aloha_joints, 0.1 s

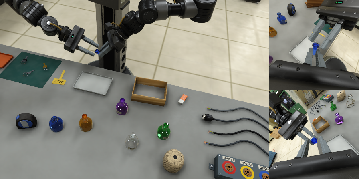R joints 70 -2 -68 76 -51 12 -99, 475 241 982, -24 88 -40, 91 7 -40, 36. L joints 94 74 -97 136 -44 -9 -82, 457 267 961, 44 -53 -72, -77 -64 0, 12. Torso joints 690. Camera 1121 701 1613, -62 -23 -75, -43 90 8
[1.643, 1.285, -1.697, 2.370, -0.763, -0.161, -1.435, 0.11, 1.217, -0.044, -1.188, 1.318, -0.886, 0.213, -1.724, 0.33, 0.690]

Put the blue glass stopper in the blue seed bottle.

[1.643, 1.284, -1.696, 2.371, -0.763, -0.162, -1.434, 0.00, 1.214, -0.055, -1.194, 1.309, -0.880, 0.207, -1.727, 0.33, 0.690]
